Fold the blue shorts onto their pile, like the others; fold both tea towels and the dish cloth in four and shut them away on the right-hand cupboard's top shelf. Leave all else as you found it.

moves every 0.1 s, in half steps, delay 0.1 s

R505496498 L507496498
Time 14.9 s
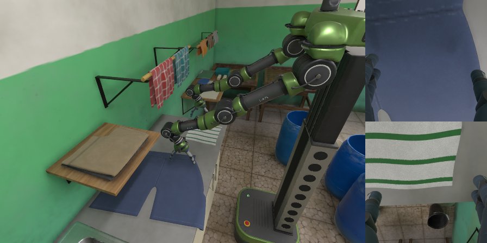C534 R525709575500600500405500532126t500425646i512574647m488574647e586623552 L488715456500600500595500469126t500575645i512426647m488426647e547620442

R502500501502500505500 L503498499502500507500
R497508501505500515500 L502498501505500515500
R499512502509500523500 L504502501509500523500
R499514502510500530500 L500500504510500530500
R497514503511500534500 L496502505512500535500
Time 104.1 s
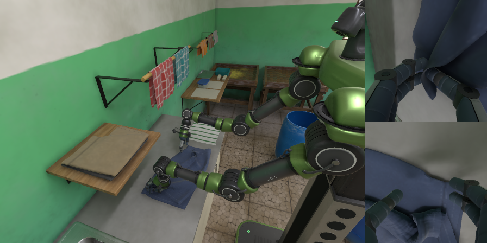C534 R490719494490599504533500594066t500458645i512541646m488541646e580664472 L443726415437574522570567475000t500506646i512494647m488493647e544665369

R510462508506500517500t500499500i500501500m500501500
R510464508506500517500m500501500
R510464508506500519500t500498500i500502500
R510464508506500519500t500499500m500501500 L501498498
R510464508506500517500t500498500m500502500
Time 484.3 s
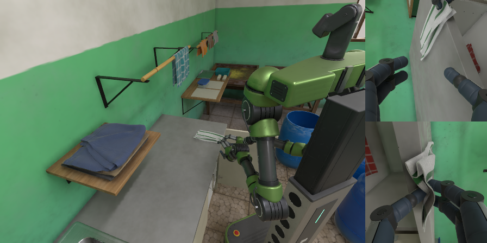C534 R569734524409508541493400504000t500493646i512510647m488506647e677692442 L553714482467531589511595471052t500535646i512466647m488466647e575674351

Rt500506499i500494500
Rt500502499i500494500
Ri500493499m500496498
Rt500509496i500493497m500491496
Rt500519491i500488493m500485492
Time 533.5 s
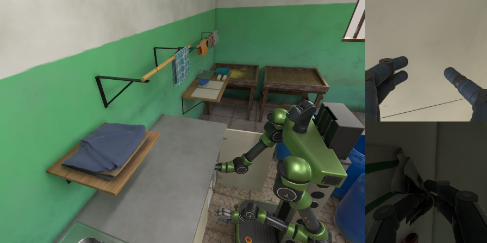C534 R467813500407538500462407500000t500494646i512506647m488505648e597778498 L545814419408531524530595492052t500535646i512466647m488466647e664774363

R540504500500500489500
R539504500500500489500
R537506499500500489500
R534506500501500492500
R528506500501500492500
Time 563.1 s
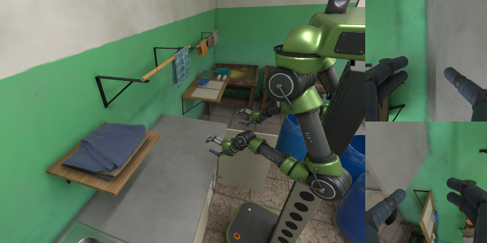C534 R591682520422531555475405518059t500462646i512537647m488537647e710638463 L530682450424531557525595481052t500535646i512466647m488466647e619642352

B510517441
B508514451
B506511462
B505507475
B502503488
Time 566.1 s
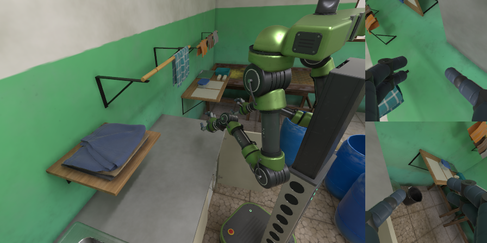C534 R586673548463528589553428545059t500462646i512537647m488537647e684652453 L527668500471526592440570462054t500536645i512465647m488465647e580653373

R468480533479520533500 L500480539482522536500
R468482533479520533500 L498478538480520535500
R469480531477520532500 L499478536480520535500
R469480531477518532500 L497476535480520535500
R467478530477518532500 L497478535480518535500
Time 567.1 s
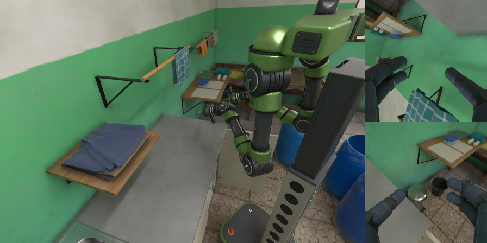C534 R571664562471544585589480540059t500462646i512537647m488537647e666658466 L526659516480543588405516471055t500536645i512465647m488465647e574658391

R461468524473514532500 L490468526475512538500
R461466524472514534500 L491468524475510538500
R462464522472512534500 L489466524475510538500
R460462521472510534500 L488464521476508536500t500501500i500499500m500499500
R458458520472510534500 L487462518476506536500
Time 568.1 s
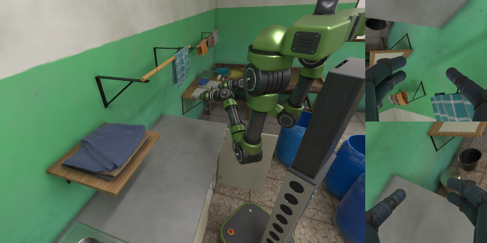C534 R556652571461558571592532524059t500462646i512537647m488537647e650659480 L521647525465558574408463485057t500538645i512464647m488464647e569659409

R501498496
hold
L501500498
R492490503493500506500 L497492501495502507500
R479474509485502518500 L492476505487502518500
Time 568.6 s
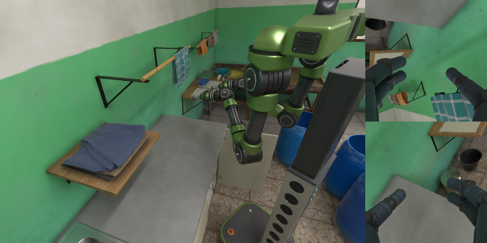C534 R556652571461558571592532524059t500462646i512537647m488537647e651659480 L521647525465558574408463486057t500538645i512464647m488464647e569659410

R467458513477504528500 L488460510479502528500
R459448517473506532500 L485452511475500533500
R458444516470504534500 L484448509474498535500
R456440513470502534500 L483446506474496535500
R457436512470500534500 L486442503472496534500t500501500i500499500m500499500
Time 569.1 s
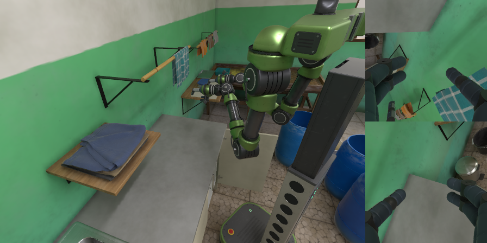C534 R549644574452561563584551515059t500462646i512537647m488537647e644658487 L518639527455560566417445493057t500538645i512464647m488464647e568659417

R460432510470500534500 L487440501472494534500
R460428508468500535500 L487436499472494534500
R463424507468498535500 L486434497473492532500
R464422505470496534500 L489432496473490532500
R464418505470494534500 L490430492471488532500
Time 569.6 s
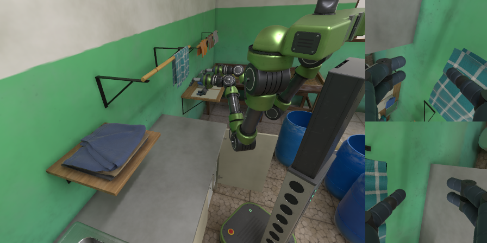C534 R538628576434560546566575498059t500462646i512537647m488537647e636655496 L513625527435558549436424505058t500538645i512463647m488463647e568657428

R466414504470494534500 L492428488472488530500
R469410503470492534500 L493424485472486530500
R473414503474494522500 L493424491476488519500
R474418505481496506500 L489426502481492504500
R475422510487498489500 L482426513488498487500
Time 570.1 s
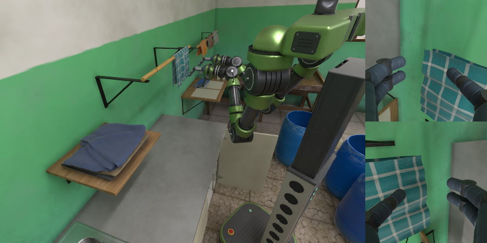C534 R531611577421552532550585485059t500462646i512537647m488537647e629651506 L511611525421552532451415516058t500538645i512463647m488463647e568653439

R475422514491500479500 L478424519491500479500
R475420516491500473500 L475420520492500476500
R475416516491500473500 L475418520491500473500
R475412516490500470500 L477414521492500471500
R475410514490500470500 L478410519490502470500
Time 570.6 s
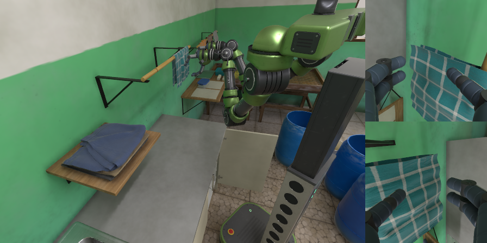C534 R526594581428565526561576478059t500462646i512537647m488537647e614637521 L507594529428565526439424522058t500538645i512463647m488463647e564641461

R475408514490500470500 L480408520490502470500
R477408515490500470500 L478408519490500470500
R477406515490500470500 L478408519490500470500
R479406516490500470500 L478408519490500470500
R475410516490500470500 L475412520490500470500
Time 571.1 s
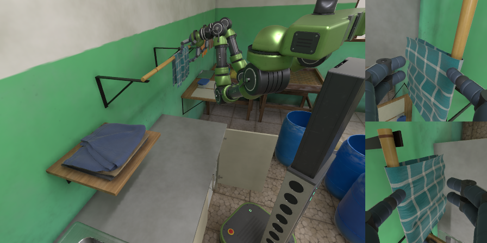C534 R520576585445581520576558472059t500462646i512537647m488537647e598612534 L502576535445581520424442528058t500538645i512463647m488463647e554618482

R470418516490500470500 L471420521490500470500
R462436520491500469500 L462438522491500469500
R453460523491500469500 L452460525491500469500
R444486524490502470500 L443486526490500470500
R438508523491502473500 L439508526491500473500
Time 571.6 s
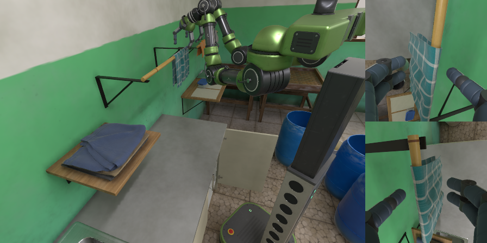C534 R512560591468594511588534468059t500462646i512537647m488537647e588581539 L494560541468594511412466532058t500538645i512463647m488463647e542592491

R448516519494500481500 L448516519493500478500
R470512510498500489500
L491504501
hold
R508498497
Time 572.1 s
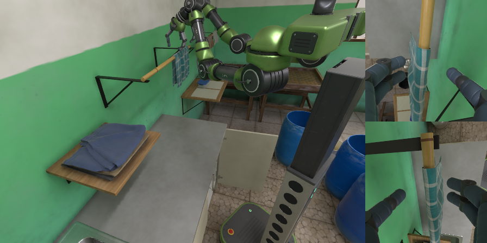C534 R504562594480598508592522467059t500462646i512537647m488537647e584563538 L486563544479598507408478533058t500538645i512463647m488463647e534584490

hold
hold
hold
R502500494
hold
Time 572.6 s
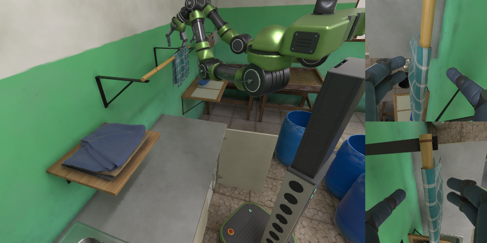C534 R504562594479597508592522466059t500462646i512537647m488537647e584564538 L486562544479597507408478533058t500538645i512463647m488463647e534584490

R505498493
hold
hold
hold
R501516496t500501500i500499500m500499500 L502514501t500499500
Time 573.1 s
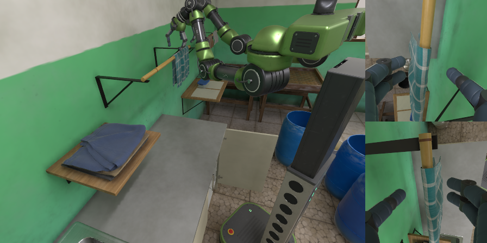C534 R504562594479597508592522466059t500462646i512537647m488537647e584564537 L486562544479597508408478533058t500538645i512463647m488463647e534584490

R501532496 L500532504i500501500m500501500
R500546496499500497500t500505499i500496499m500496499 L502546507500502500500t500495500i500504500m500503500
R499546497t500502500i500497500m500497500 L502548507t500498500i500503500
R499544497499502497500t500507499i500495499m500495499 L500544504t500492499i500506499m500506499
R498540499t500501500i500498500m500498500 L497540501t500499500i500502500m500502500
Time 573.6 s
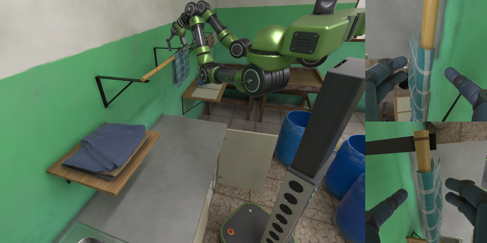C534 R504570594480598507592521466053t500465645i512535646m488535646e584570537 L486570546479597508409478534053t500535645i512466647m488465647e534589489

R496538499t500505500i500496500m500496500 L496538500t500495500i500504500m500503500
R494536498t500499501i500500501m500500501 L494536500t500502500i500499500m500499500
R497524497 L496524499i500499500
Rm500501500 Lm500499500
Lt500501500
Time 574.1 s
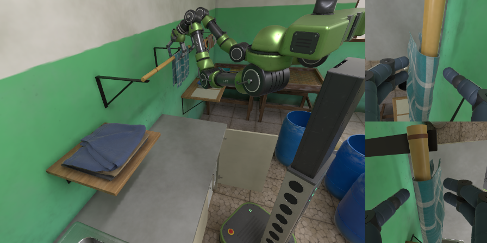C534 R503578594481598507592521465049t500467646i512533647m488533647e584575537 L485578547479597508409478534049t500534645i512468646m488467646e534595487

L501498496
R503498497
hold
hold
R503498497
L504496495
L504496495
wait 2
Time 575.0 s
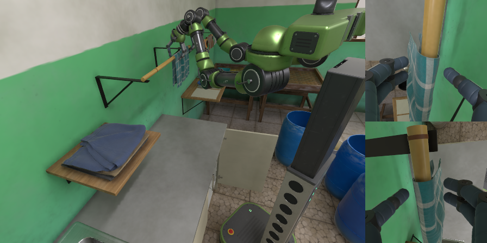C534 R503578594481598507592521466049t500467646i512533647m488533647e584575537 L485578546479597508409478534050t500534645i512467646m488467646e534595487

hold
R501496496t500502500i500499500m500499500 L501498498i500501500
R499496497t500506498i500496499m500496499 L499498497t500496500i500503500m500503500
Rt500506500i500495500m500495500 Lt500497500
Rt500505500i500495500m500495500 Lt500496500i500505500m500504500
Rt500504500i500495500m500496500 Lt500496500i500505500m500505500
Rt500505500i500495500m500496500 Lt500496500i500505500
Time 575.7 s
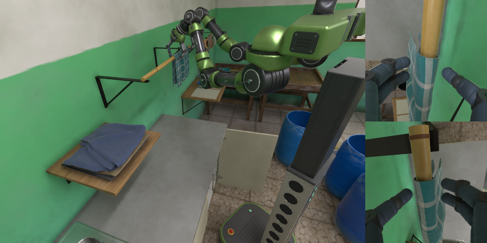C534 R502577594481598507592521465039t500472645i512529647m488529646e584575537 L484578546479597508409478534045t500531645i512470646m488469646e534595487

Rt500505500i500495500m500496500 Lt500496500i500505500m500504500
Rt500504500i500495500m500496500 Lt500496500i500505500m500504500
Rt500505500i500495500m500496500 Lt500496500i500505500m500504500
Rt500505500i500495500m500496500 Lt500496500i500505500m500504500
Ri500495500m500496500 Lt500496500i500504500m500504500
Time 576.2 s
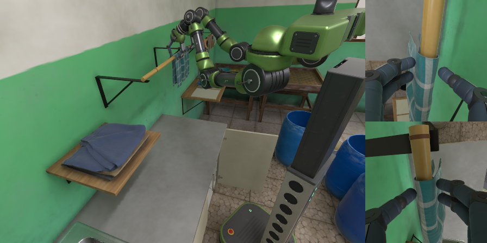C534 R502577594481598507592521466027t500478645i512522647m488523646e584575537 L485578546479597508409478534032t500525645i512477646m488475646e534595487

Rt500505500i500495500m500496500 Lt500496500i500505500m500504500
Rt500506500i500494500m500496501 Lt500496500i500505500m500504500
Rt500501499i500494499m500496500 Lt500496500i500505500m500504500
Rt500501499i500493499m500495500 Lt500496500i500506500m500504500
Ri500497499m500493500 Lt500495500m500504500
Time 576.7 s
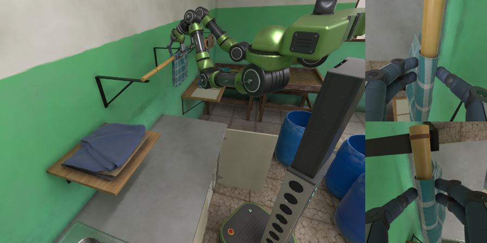C534 R502577594480598507592521465023t500479647i512520648m488520647e584574537 L485577546479597508409478534024t500521646i512481647m488481646e534595487

Lt500499500i500502499m500504500
Rt500502499m500493499 Lm500505500
Rt500505499i500495499m500495498 Lm500505500
Rt500509497i500492497m500492496 Lm500506499
Rt500513496i500489497m500489496 Lm500507499
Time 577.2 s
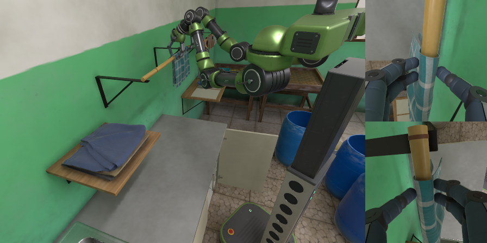C534 R503577594481598507592521466023t500478646i512518647m488518648e584574537 L485577546479597508409478534023t500522646i512482647m488483648e534595487

Rt500513495i500489496m500488496 Lt500497499m500503499
Lt500493498i500505499m500506498
Lt500489496i500508497m500509496
Rm500488496 Lt500486495i500510497m500511496
hold
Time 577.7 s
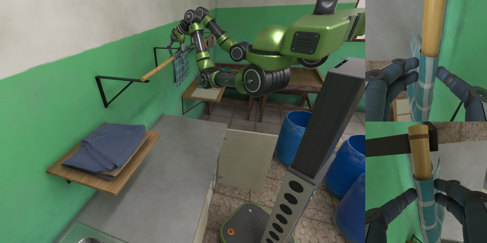C534 R503577594481598507592521465022t500479645i512518647m488518648e584574537 L485577546479597508409478534022t500521646i512482647m488483647e534595487

hold
hold
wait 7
R503498497 L501496498
R503496497 L501494498
R505494498 L503492497
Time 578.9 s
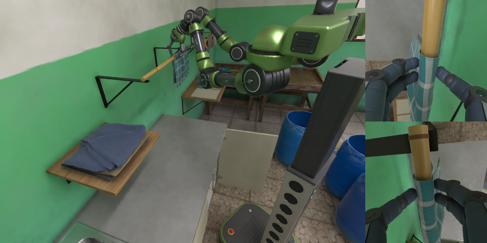C534 R503577594481598507592521465022t500479645i512518647m488518648e584574537 L485577546479597508409478534021t500521646i512482647m488483647e534595487

R506492496 L503490497t500488496
R506490496 L503488497
R506488496 L503486497
R506490496t500511497 L504486495
R504492495 L504490495
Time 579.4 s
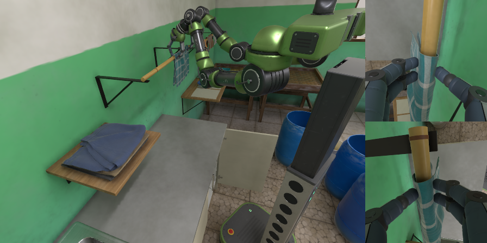C534 R503576594481598507592521465018t500481644i512516647m488516647e584574537 L485576546479597508409478534021t500519645i512482647m488482648e534594488

R501498496 L501496496m500511496
R501500498t500506498i500496499 L500500500t500493498
R501498498m500496499 L500500500i500505498m500506498
L501498498t500496499
R501496496t500504499 L501498498t500496499
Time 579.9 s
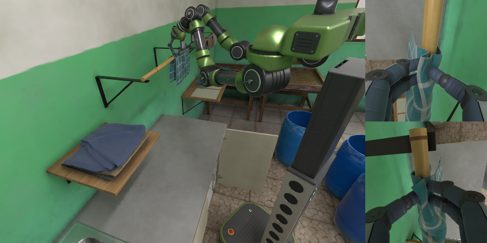C534 R504574594480598508591521466003t500488642i512508644m488509645e584573537 L486574546479597508409477534005t500511643i512489645m488490645e534593488

R503494497i500497499m500496498 L501496498m500506499
Rt500504499 Li500504499m500505499
R503494497i500497500m500496499 L501496496t500497499
Li500505499m500505498
hold
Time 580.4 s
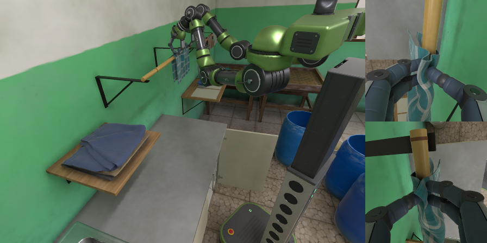C534 R504573594481598507592521466000t500490642i512507644m488508644e584572537 L486573546479597508409478534000t500509642i512490644m488493645e534592488

R501498496t500504499i500496499m500496499
Lt500496499
hold
Rt500505498m500495498 Lm500505499
Ri500496498
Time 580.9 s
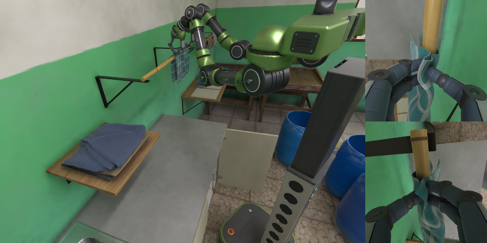C534 R504573594481598507592521465000t500490643i512507645m488507645e584572537 L486573546479597508409478534000t500509643i512491645m488493645e534592488

Li500505499
hold
L499500497m500505498
Lt500495498i500505498
Lm500506498
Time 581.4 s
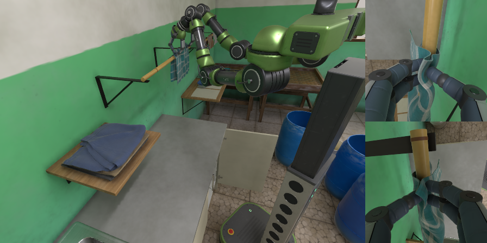C534 R504573594481598507592521466000t500490643i512507645m488507645e584572537 L486573546479597508409478534000t500509643i512492645m488494645e534592488

hold
hold
hold
hold
hold
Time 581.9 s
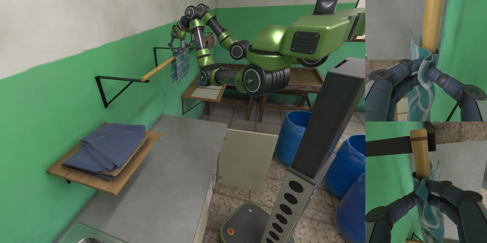C534 R504573594481598507592521466000t500490643i512507645m488507645e584572537 L486573546479597508409478534000t500509643i512492645m488494646e534592488

hold
hold
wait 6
R501496496 L499498497
Rt500510496i500491497m500491497 L499496497t500489495i500509496m500510495
R501492496t500514494i500488495m500488495 L499494497t500485493i500512495m500513494
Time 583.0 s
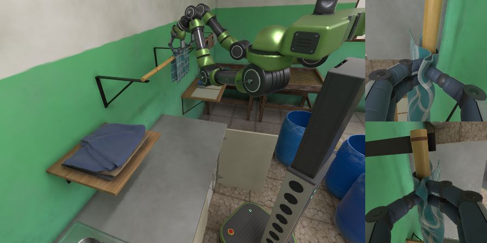C534 R504573594481598507592521466000t500490643i512507645m488507645e584572537 L486573546479597508409478534000t500509643i512492645m488494646e534592488

R501490496t500515493m500488494 L501492496i500512495
R502486494501498503500i500488494m500488494 L503488497501500503500i500512495m500514493
R504482495502498505500t500514493 L506482496502500505500
R506474496502498507500 L508472495502500505500
R508464497503500508500 L508464495503498508500t500485493
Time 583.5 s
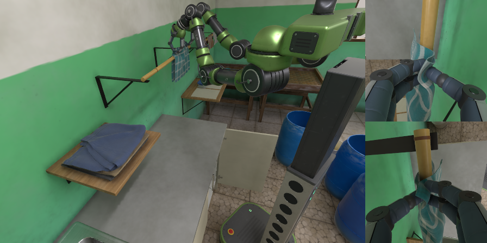C534 R503570594479597508591523466000t500492642i512506645m488506645e584571537 L485571546477597508409476534000t500508643i512494645m488494646e534591489

R508456495503500508500 L508456495503498508500
R508452495503498508500 L510452495503498508500
R511450493503498510500 L515448495503498508500
R515448495503498510500 L517448494503498510500i500512495
R517444494503498510500 L522444493503498510500
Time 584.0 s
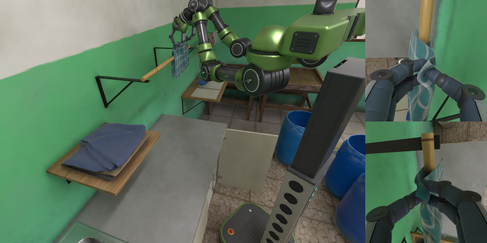C534 R505561594473596510590529468000t500492642i512506645m488506645e585569538 L487561546472595510410470532000t500507642i512494645m488494645e536586491

R519442494503496510500 L524442492503498510500
R522442493503496510500 L527442491502496507500
R524442492503496508500 L530442490502496507500
R526442493503496508500 L531442491502496507500
R527442491503496508500 L534442489503496508500
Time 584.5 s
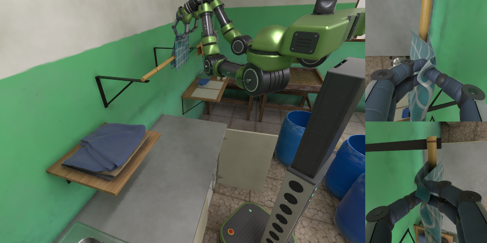C534 R508550593467594511589535470000t500492642i512506645m488506645e586566540 L492550545466594511411465530000t500507643i512494645m488494645e540579493

R531444491503496508500 L536444490503496508500
R533446491502496507500 L538448489502496507500
R536450490502496507500 L541450488502496507500
R536452490502496507500 L544452487502496507500
R535456488502496507500 L545456487502496507500
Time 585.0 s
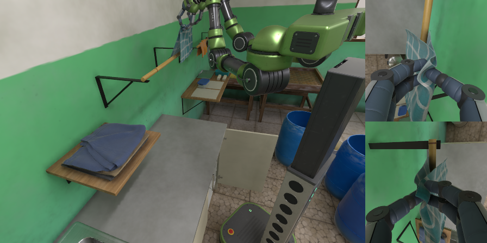C534 R515538592461591512588541474000t500492642i512506645m488506645e589562543 L499538543461591512413459526000t500507643i512494645m488494645e546572496

R537458488500496504500 L544458487502496505500
R537462488500496504500 L544464487500496504500
R537466488500496504500 L544466485500494504500
R535474486502494505500 L544474485500494504500
R537480486502494505500 L544480485502494505500
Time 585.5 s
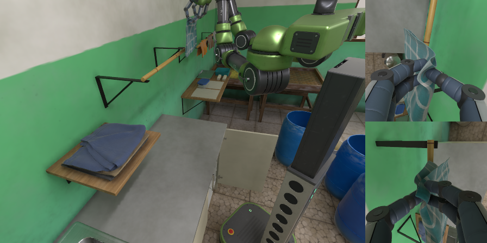C534 R523529590456589511586545477000t500492642i512506645m488506645e592560545 L510529541456589511414455523000t500507643i512494645m488494645e554567498

R535488486500494504500 L542488484502496505500
R532492484500496504500 L541492483500496504500
R528496487501496503500 L536496484
R524498488501496503500 L531496486499496502500
R514496490 L519498488
